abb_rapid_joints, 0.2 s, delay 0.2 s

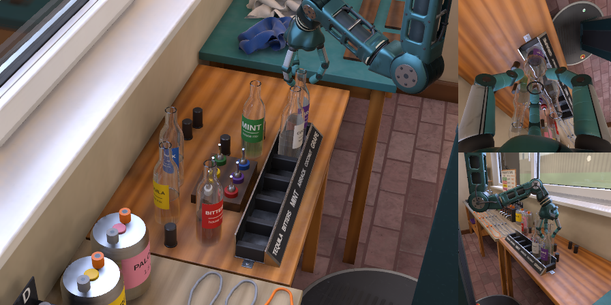R joints 13 -10 121 -21 -77 -148, 353 -103 205, 0 0 -100, -69 73 0, 45, tips 0 -30 152, 27 15 152, -27 15 152. Torso joints 802. Base. Camera -208 1405 1174, 36 -71 -60, -88 -46 3
MoveAbsJ [13.2,-10.1,121.3,-21.2,-77.3,-148.2], vmax, fine, tool0;
g_MoveTo 44.6;
Set_thumb [0.0,-30.3,152.0];
Set_index [26.7,15.4,152.3];
Set_middle [-26.5,15.3,152.4];
Set_torso [801.8];
Set_base [0.0,0.0,0.0];

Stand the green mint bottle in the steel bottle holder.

MoveAbsJ [12.4,-8.0,127.1,-21.5,-84.9,-149.9], vmax, fine, tool0;
g_MoveTo 44.2;
Set_thumb [0.0,-30.6,151.9];
Set_index [26.6,15.0,152.3];
Set_middle [-25.9,15.4,152.4];
